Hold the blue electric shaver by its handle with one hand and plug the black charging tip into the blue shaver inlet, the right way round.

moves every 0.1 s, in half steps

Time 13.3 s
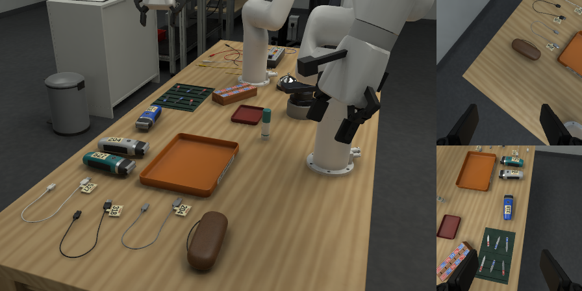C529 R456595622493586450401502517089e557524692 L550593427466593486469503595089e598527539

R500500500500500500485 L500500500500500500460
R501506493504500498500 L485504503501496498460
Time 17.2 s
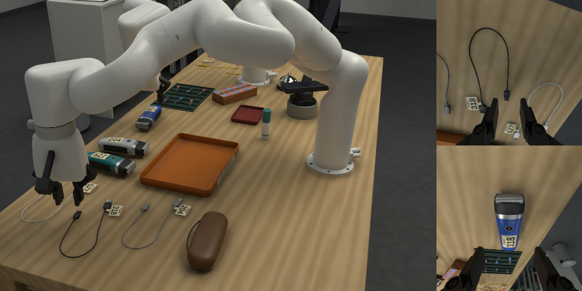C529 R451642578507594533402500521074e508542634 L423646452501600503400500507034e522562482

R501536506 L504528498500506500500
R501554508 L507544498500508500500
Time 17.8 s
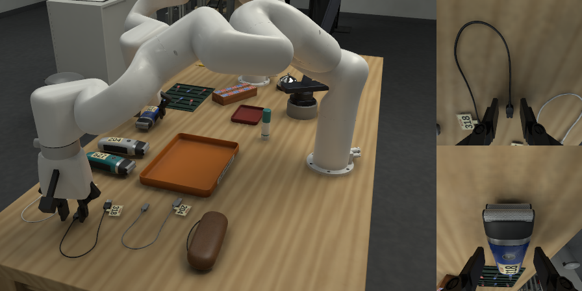C529 R451655580508594533402500522074e506545632 L425657451501600503401501512034e521565480

R502514501 L497510500
R500506500
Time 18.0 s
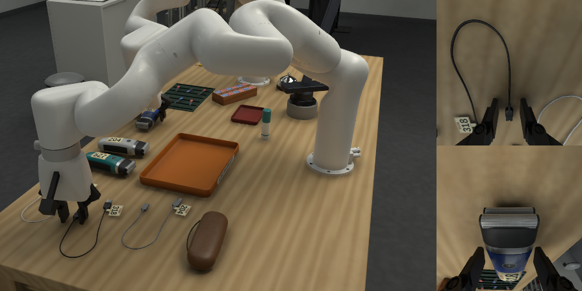C529 R451657580508594533402500522074e505546632 L424658451501600503401500512034e521565480

hold
hold
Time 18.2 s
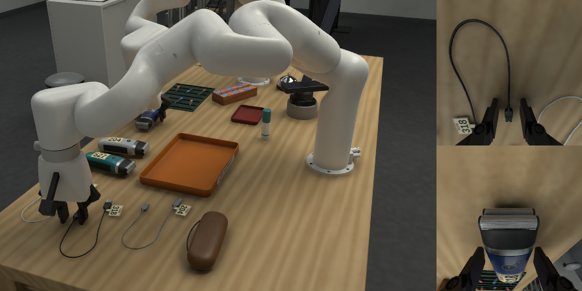C529 R451657580508594533402500522074e505546632 L424659451501600503401500512034e521566480

hold
R500500500500500500460 L500502500502500501466
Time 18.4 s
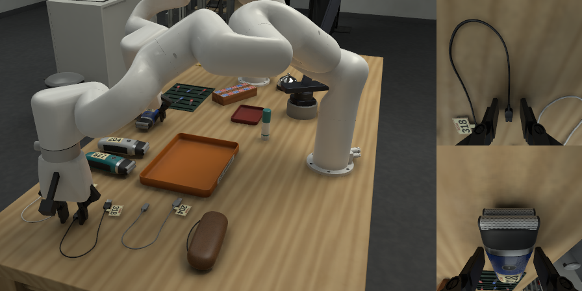C529 R451657580508594533402500522074e505546632 L424659451501600503401500512034e521565480

R500500500500500500460
R500500500500500500460
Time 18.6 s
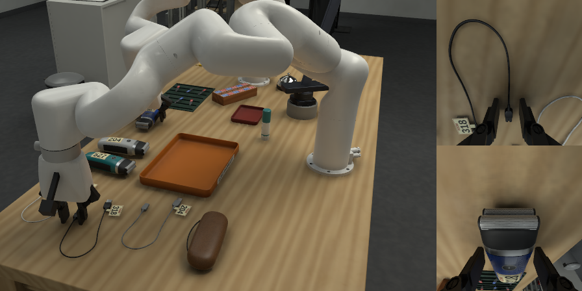C529 R451657580508594533402500522073e505546632 L424658451500600503401500512029e521565480

hold
R500500500500500500460
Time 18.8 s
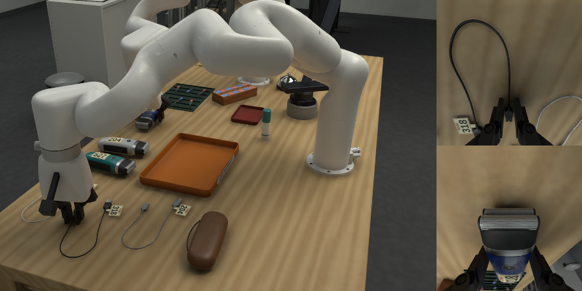C529 R451657580508594533402500522059e505546632 L424658451500600503401500512013e521565480

R500500500500500500460
R500500500500500500460
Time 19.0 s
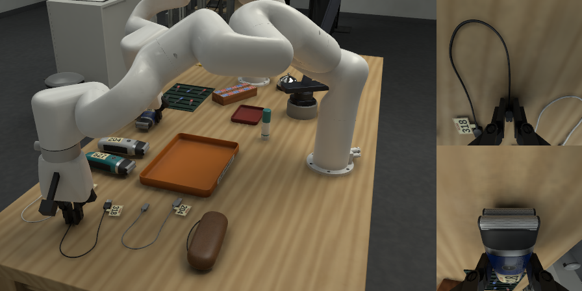C529 R451657580508594533402500522046e505546632 L424658451500600503401500512012e521565480

R500500500500500500460
R500500500500500500490
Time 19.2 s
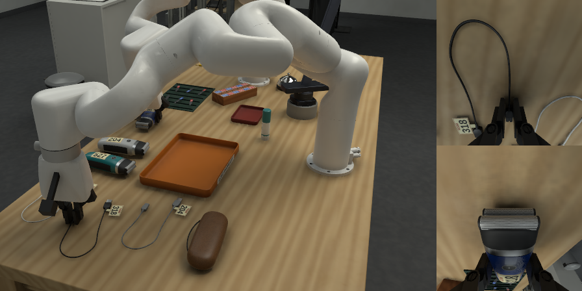C529 R451657580508594533402500522046e505546632 L424658451500600503401500512012e521565480

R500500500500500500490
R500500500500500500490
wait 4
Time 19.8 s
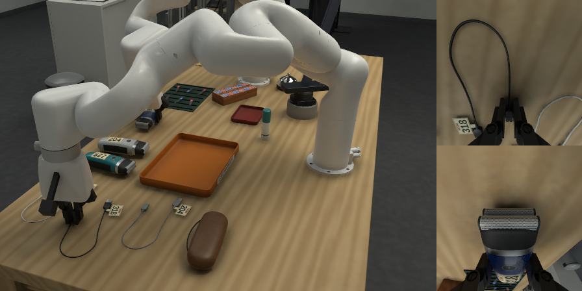C529 R451657580508594533402500522046e505546632 L424658451500600503401500512012e521565480

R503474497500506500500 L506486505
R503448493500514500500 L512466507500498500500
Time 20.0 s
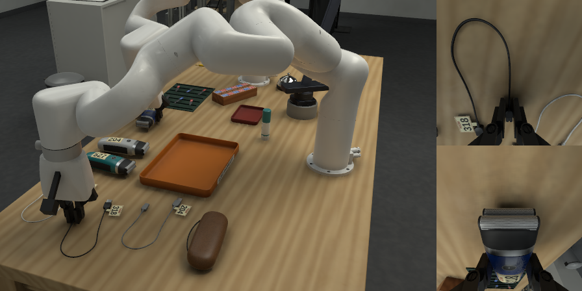C529 R452655580509594533403500525046e505546632 L425657452501600504401500512012e522565480

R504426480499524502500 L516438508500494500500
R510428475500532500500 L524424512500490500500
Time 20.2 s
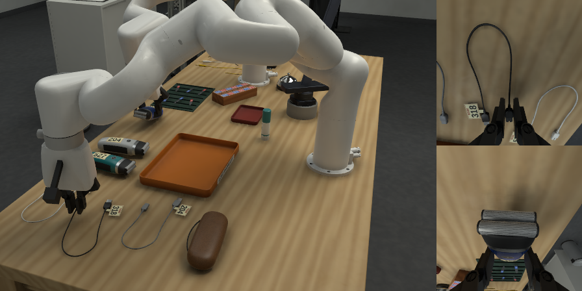C529 R452647578511594532406500534047e507544633 L427650453500600503400500509013e524560481

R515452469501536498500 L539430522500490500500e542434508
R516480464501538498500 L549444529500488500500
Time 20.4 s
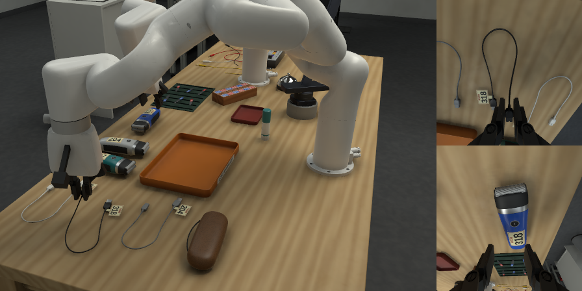C529 R454642574515594530411500545045e507543633 L431643455499600503400499505013e528553482

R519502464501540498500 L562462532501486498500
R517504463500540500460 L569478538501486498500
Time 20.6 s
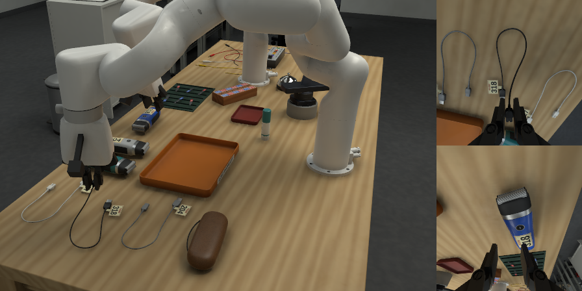C529 R456643571519594528418500558036e506545631 L437640459500600503400500500012e533546484

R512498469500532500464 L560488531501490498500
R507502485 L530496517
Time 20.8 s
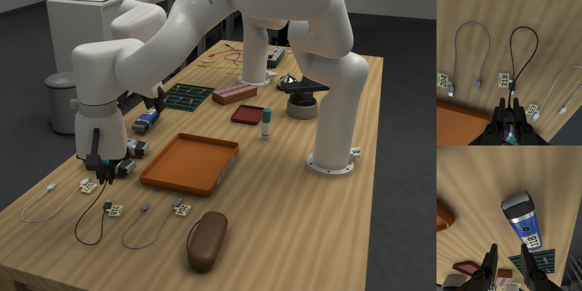C529 R457643568522594526425500566035e506547630 L443639462499600503400500497012e539540487

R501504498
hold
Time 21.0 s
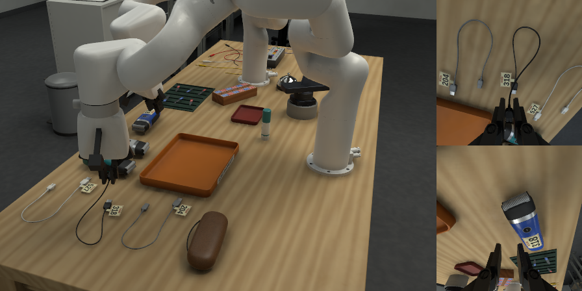C529 R457643568522594526425500566021e506547629 L443639462500600504400500497012e539539487

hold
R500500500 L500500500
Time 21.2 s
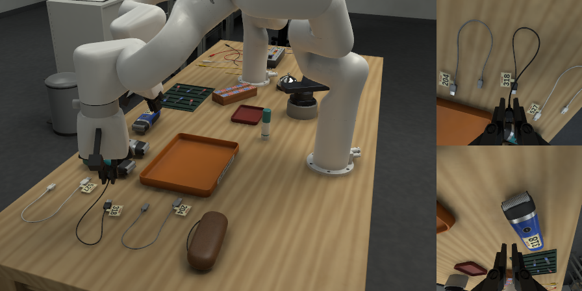C529 R457643568523594526425500566003e506547630 L443639462500600504400500497012e539539487

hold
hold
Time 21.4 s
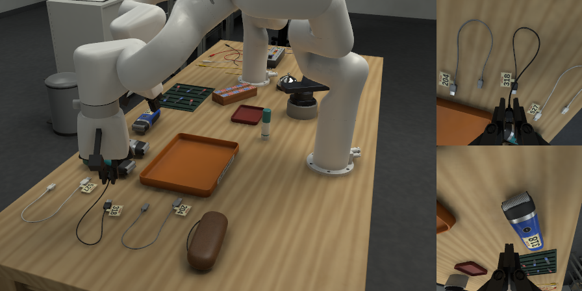C529 R457643568523594526425500566000e506547630 L443639462500600504400500497012e539539487

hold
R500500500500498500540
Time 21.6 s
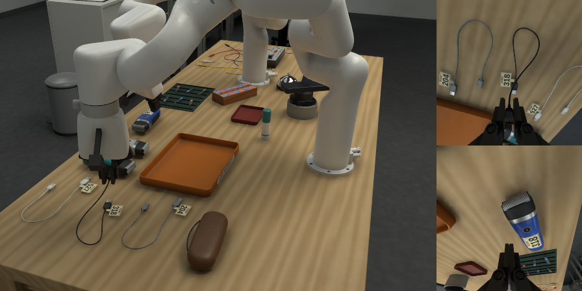C529 R457643568523594526425500566000e506547630 L443639462500600504400500497012e539539487

R495500503500492500540
R491500505500484500540
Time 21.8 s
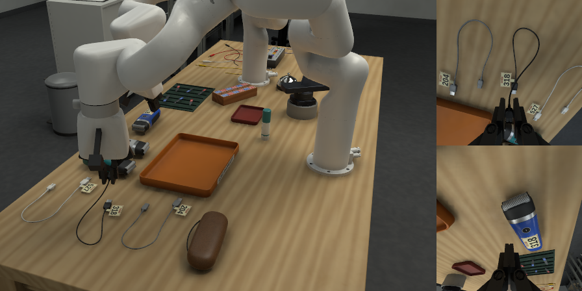C529 R456643568522594527422500563000e506547629 L443639462500600504400500497012e539539487

R484502510500476500540
R481502513500468500540
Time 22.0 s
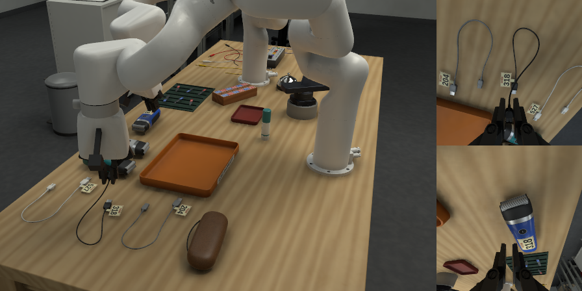C529 R455643569519594529417500555014e506548630 L443639462500600504400500497012e539539487

R480502515500464500540
R481502513500464500540
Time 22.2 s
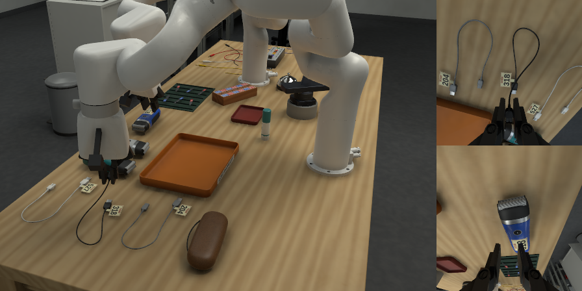C529 R453644571515594531410500544031e505547630 L443639462500600504400500497012e539539487

R483502512500470500540
R484502510500476500538
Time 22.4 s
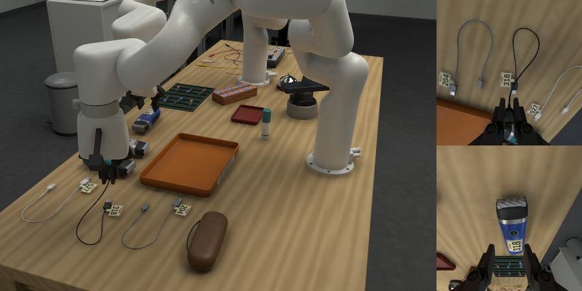C529 R451644572512594532406500535049e505547630 L443639462500600504400500497012e539539487

R488500508500482500500
R495500503500488500500
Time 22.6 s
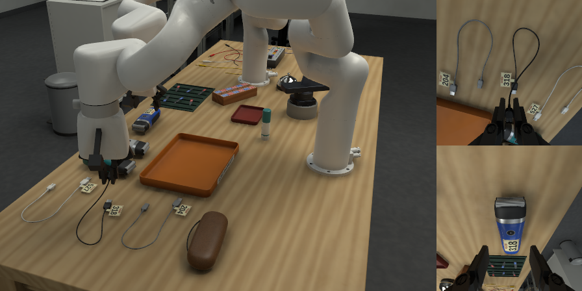C529 R450644573510594533404501529067e505547630 L443639462500600504400500497012e539539487

R496500502
R497500500500498500500
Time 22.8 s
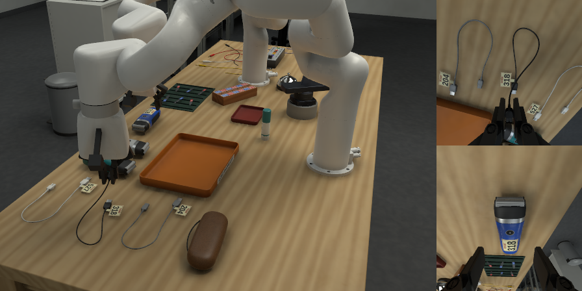C529 R450644573510594533404500528073e505547630 L443639462500600504400500497012e539539487

hold
hold
hold
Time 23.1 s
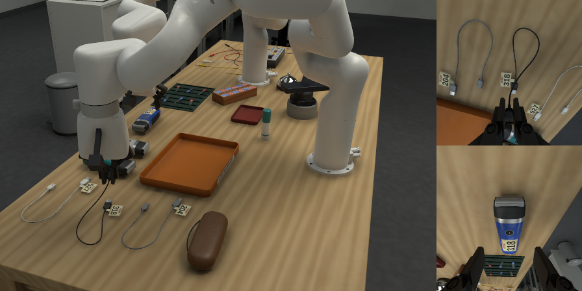C529 R449644573510594533404501527074e505547630 L443639462500600504400500497012e539539487

R501514506
R501532511500498500500
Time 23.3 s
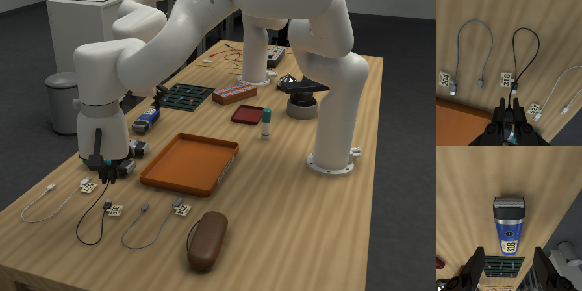C529 R449645573510594533404500527074e505547630 L443639462500600504400500497012e539539487

R503548513
R501550508
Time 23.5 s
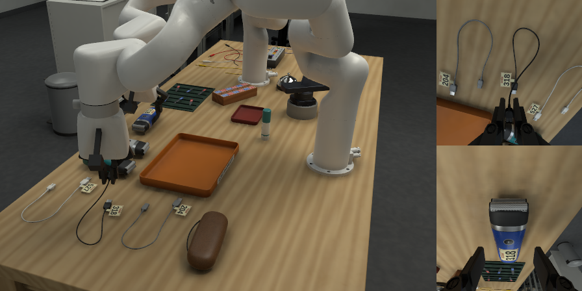C529 R450651574510594533404501527074e504548630 L443639462500600504400500497012e539539487

R502544504
R501534506
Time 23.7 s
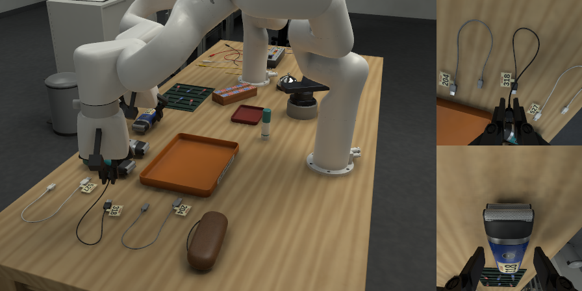C529 R450655575510594533404501527074e504549629 L443639462500600504400500497012e539539487

R502520501499500502500
R500514503
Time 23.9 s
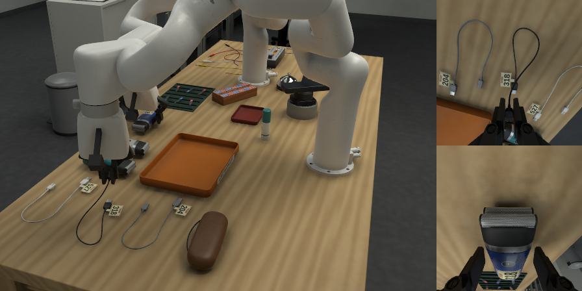C529 R450657575510594533404500527074e503550629 L443639462500600504400500497012e539539487

hold
hold
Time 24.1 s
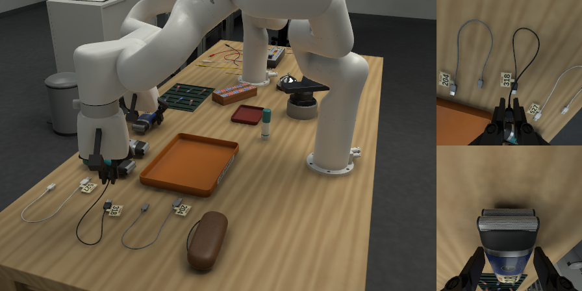C529 R450657575509594533404500527074e503550629 L443639462500600504400500497012e539539487

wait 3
R500500500500500500460
R500500500500500500460
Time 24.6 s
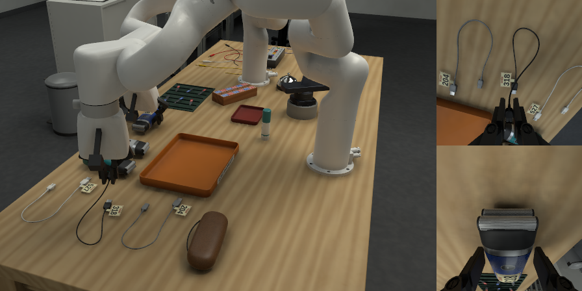C529 R450657575509594533404500527074e503550629 L443639462500600504400500497012e539539487

R500500500500500500460
hold
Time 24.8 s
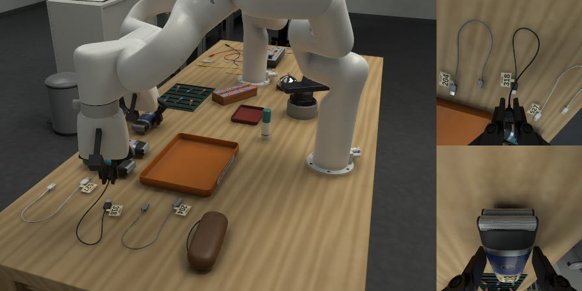C529 R450657575509594533404500527066e503550629 L443639462500600504400500497012e539539487

R500500500500500500460
R500500500500500500460
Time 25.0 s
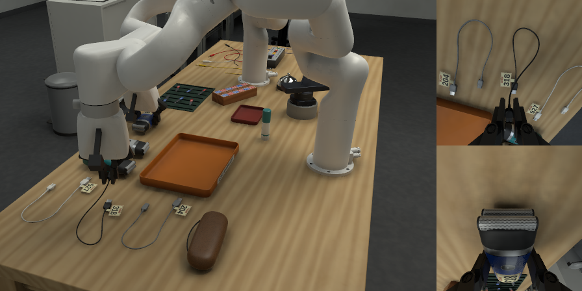C529 R450657575509594533404500527050e503550629 L443639462500600504400500497012e539539487

R500500500500500500460
R500500500500500500460
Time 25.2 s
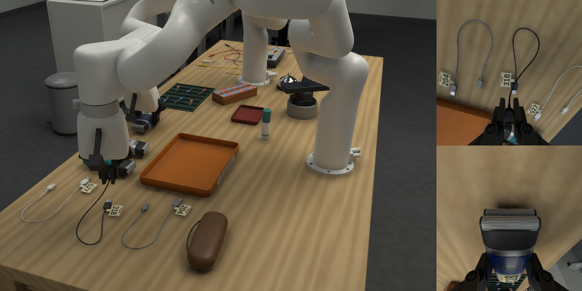C529 R450657575509594533404500527046e503550629 L443639462500600504400500497012e539539487

R500500500500500500490
R500500500500500500490
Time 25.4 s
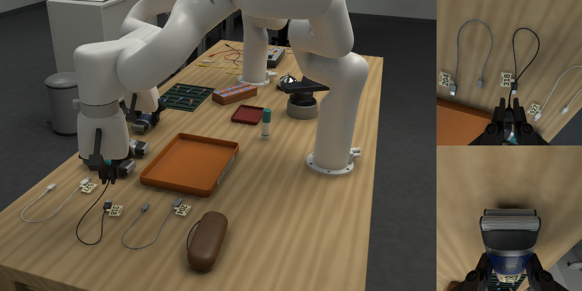C529 R450657575509594533404500527046e503550629 L443639462500600504400500497012e539539487

R500500500500500500490
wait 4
R503476497500506500500
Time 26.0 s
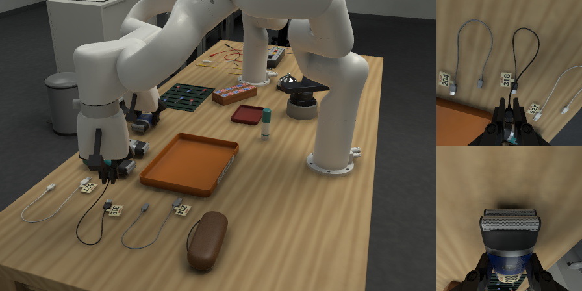C529 R450657575510594533404500527046e503550629 L443639462500600504400500497012e539539487

R505450494500512500500
R505426481499522502500
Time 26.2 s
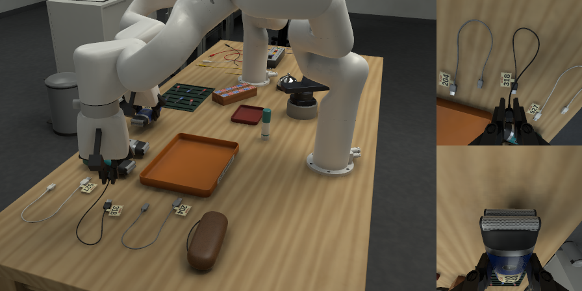C529 R450651574511594532405500532046e504548630 L443639462500600504400500497012e539539487

R512428476500530500500
R516452471501536498500
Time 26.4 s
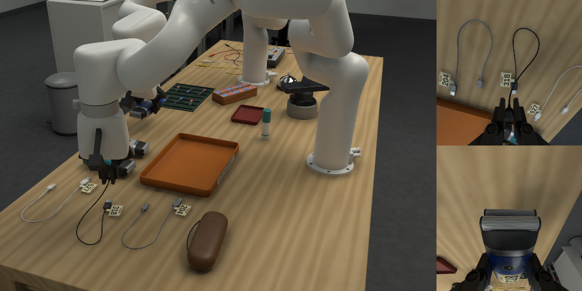C529 R452644572514594531410500543046e505547630 L443639462500600504400500497012e539539487

R516478467501538498500
R516498467501540498500
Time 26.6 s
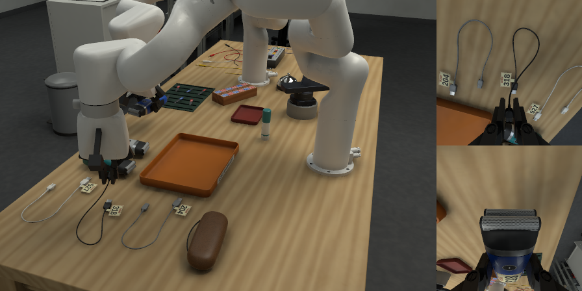C529 R454643568519594529417500555046e505548629 L443639462500600504400500497012e539539487

R518502465500538500500
R516498461499538502500
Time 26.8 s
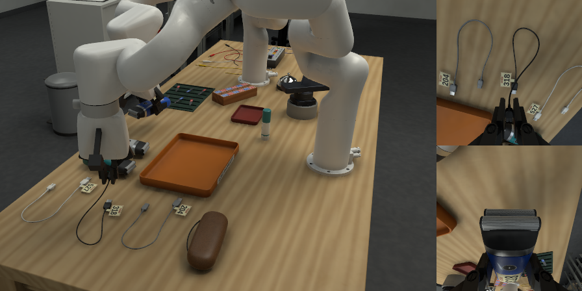C529 R455643565522594526425500566046e504550628 L443639462500600504400500497012e539539487

R520500462500538500500
R521502465500538500500
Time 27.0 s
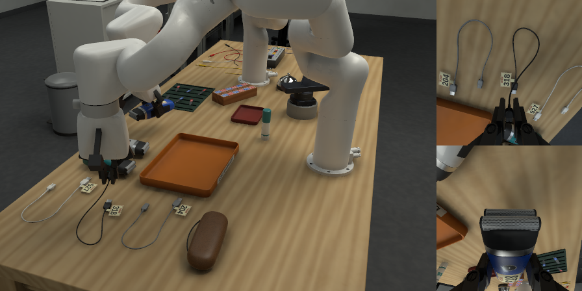C529 R458643561526594523435499576046e504551627 L443639462500600504400500497012e539539487

R516500464498538499500
R516500464498538499500
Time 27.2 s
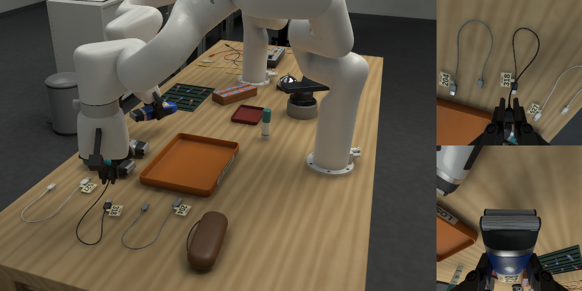C529 R459643557529594519446500584046e504552626 L443639462500600504400500497012e539539487

R518502465500538500500
R517498463499538502500
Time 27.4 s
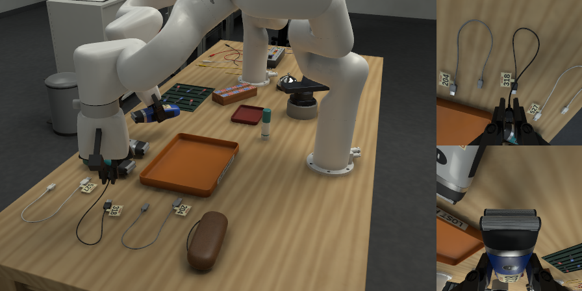C529 R461643554531594515458500591046e504553625 L443639462500600504400500497012e539539487

R516500464500538500500
R516502464498538499500
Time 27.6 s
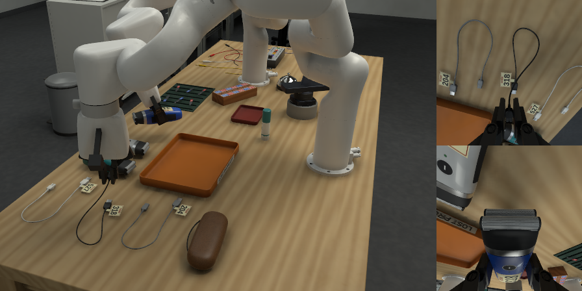C529 R463643550533594510471500596046e504554625 L443639462500600504400500497012e539539487

R519500464498538499500
R516498464500538500500
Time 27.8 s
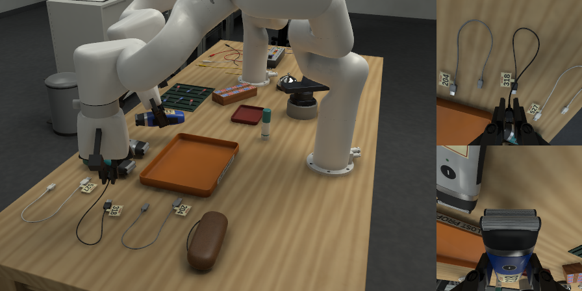C529 R464644547534594507480500598046e505554624 L443639462500600504400500497012e539539487

R516498464500540500500
R516502464499538502500
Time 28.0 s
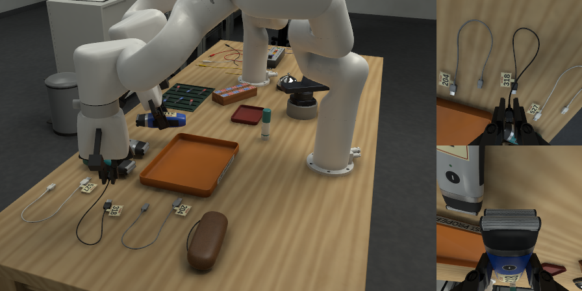C529 R466644543535594501498500600046e506554624 L443639462500600504400500497012e539539487

R519502464499538502500
R517498463499538502500
